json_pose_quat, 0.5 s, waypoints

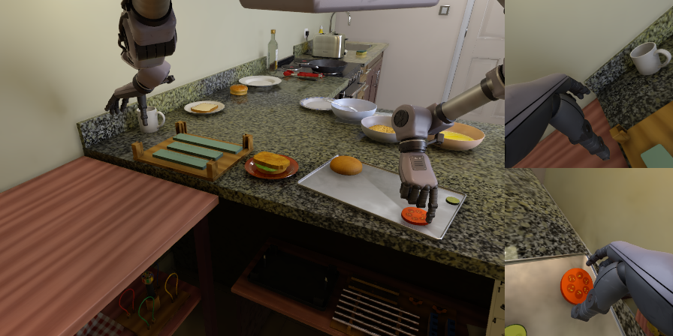R -7 -349 39, 0 0 -100, -84 54 0, 55, tips 15 -1 124, 25 95 126, 5 44 74, -11 40 66, -27 38 59. L 734 152 163, 18 14 -97, -87 -45 -22, 96, tips 15 12 123, 26 -105 124, 5 -106 125, -16 -106 122, -40 -102 103. Base. Camera -383 378 530, 75 -47 -47, -53 -85 -1
{"right": {"position": [-0.007, -0.349, 0.039], "rotation": [0.002, -0.481, 0.877, -0.001], "gripper": 0.055, "thumb": [0.015, -0.001, 0.124], "index": [0.025, 0.095, 0.126], "middle": [0.005, 0.044, 0.074], "ring": [-0.011, 0.040, 0.066], "little": [-0.027, 0.038, 0.059]}, "left": {"position": [0.734, 0.152, 0.163], "rotation": [0.107, -0.850, 0.515, -0.040], "gripper": 0.096, "thumb": [0.015, 0.012, 0.123], "index": [0.026, -0.105, 0.124], "middle": [0.005, -0.106, 0.125], "ring": [-0.016, -0.106, 0.122], "little": [-0.040, -0.102, 0.103]}, "base": [0.000, 0.000, 0.000]}

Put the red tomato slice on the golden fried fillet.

{"right": {"position": [-0.008, -0.348, 0.029], "rotation": [-0.001, -0.425, 0.905, -0.001], "gripper": 0.057, "thumb": [0.015, -0.002, 0.124], "index": [0.024, 0.095, 0.126], "middle": [0.005, 0.044, 0.075], "ring": [-0.012, 0.040, 0.066]}}
